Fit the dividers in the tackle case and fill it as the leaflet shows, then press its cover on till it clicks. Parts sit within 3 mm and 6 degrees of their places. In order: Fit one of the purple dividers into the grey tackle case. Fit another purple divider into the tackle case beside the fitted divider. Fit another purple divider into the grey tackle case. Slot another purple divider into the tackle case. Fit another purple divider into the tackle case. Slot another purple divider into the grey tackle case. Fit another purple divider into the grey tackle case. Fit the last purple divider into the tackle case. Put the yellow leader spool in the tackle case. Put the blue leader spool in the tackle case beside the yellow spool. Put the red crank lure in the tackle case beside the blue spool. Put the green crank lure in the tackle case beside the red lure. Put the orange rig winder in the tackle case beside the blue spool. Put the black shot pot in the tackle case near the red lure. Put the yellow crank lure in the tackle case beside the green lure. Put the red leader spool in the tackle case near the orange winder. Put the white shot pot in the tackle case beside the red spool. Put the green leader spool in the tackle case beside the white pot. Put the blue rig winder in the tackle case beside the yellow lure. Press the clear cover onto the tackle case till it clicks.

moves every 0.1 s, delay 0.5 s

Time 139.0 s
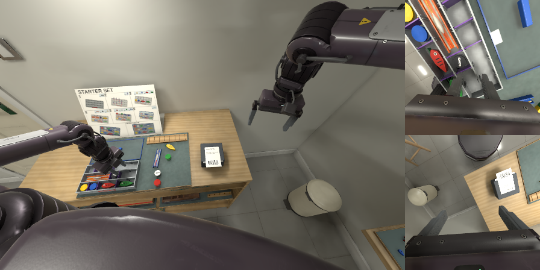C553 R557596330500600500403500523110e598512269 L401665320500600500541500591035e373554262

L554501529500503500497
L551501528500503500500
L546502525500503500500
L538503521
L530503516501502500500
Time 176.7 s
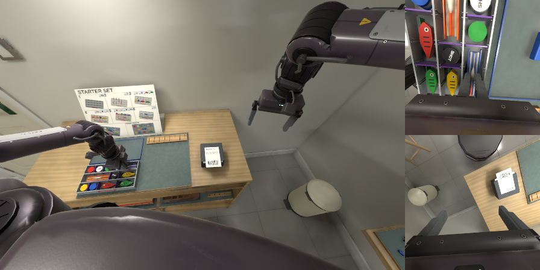C553 R557596330500600500403500523110e598512269 L399673325500600500489500599010e376556272

hold
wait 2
L501498498
L501494499
L500489499
L500483499500499500500
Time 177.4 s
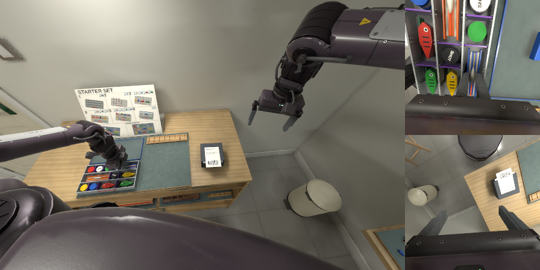C553 R557596330500600500403500523110e598512269 L399673325500600500489500599015e376556272

L499480500500497500500
L497482504500492500500
L494487507500485500500
L490493513500478500500
L487498517500471500540
L484499520500464500540
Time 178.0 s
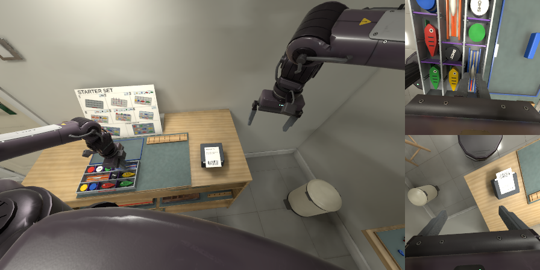C553 R557596330500600500403500523110e598512269 L399667325500600500488500599015e375555269

L481499523500459501540
L480500524500457501540e508501522
L481501524500456500540
L481502524501458500528
L483505520500463500500
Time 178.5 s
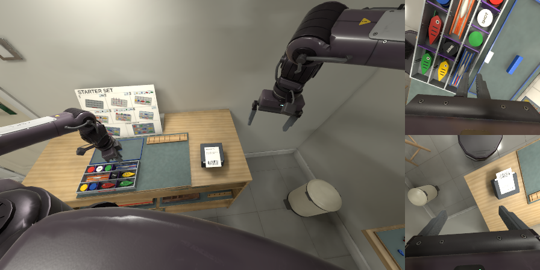C553 R557596330500600500403500523110e598512269 L394663333501600500449500586015e375555270

L486505516500469501500
L490504513501476501500
L493503508501484500500
L496502504500491500500
L499500501500496500500
